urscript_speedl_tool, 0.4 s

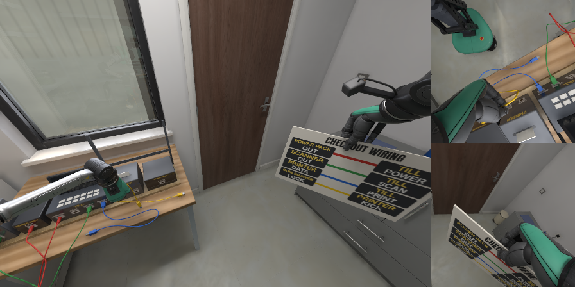R 373 240 330, 0 100 1, 40 -1 91, 0, tips 15 41 124, 22 54 125, 4 53 125, -13 51 121, -27 52 108. L -442 544 403, -42 62 67, -34 -79 51, 0, tips 13 -42 124, 18 -50 125, 3 -45 123, -9 -31 80, -18 -32 72. Base. Head 0 36. Camera 1529, 0 58 81, 100 0 0

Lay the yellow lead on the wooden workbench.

speedl(in_tool([0.000, 0.000, 0.000, 0.00, 0.00, 0.00]), a=5) # right
rq_move(255) # right
set_thumb([0.000, 0.000, 0.000]) # right
set_index([0.000, -0.003, -0.002]) # right
set_middle([0.000, 0.000, 0.000]) # right
set_ring([0.000, 0.000, 0.000]) # right
set_little([0.000, 0.000, 0.000]) # right
speedl(in_tool([-0.010, 0.012, 0.022, 0.06, 0.41, -0.32]), a=5) # left
rq_move(255) # left
set_thumb([0.000, 0.000, 0.000]) # left
set_index([0.000, 0.000, 0.000]) # left
set_middle([0.000, 0.000, 0.000]) # left
set_ring([0.000, 0.000, 0.000]) # left
set_little([0.000, 0.000, 0.000]) # left
set_base([0.000, 0.000, 0.000])
set_head([0.00, 0.00])
